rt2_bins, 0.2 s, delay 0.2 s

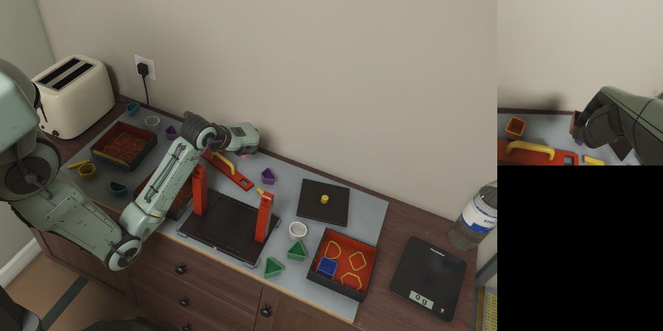R 625 -166 949, 28 4 -96, 80 -56 21, 0, tips 20 50 148, 22 67 150, 8 53 76, -13 51 68. Base. Camera -177 -501 1798, 64 25 -72, 42 -90 7

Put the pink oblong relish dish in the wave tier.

0 123 166 126 128 130 140 255 128 128 128 128 128 128 128 128 128 128 128 128 128 128 128
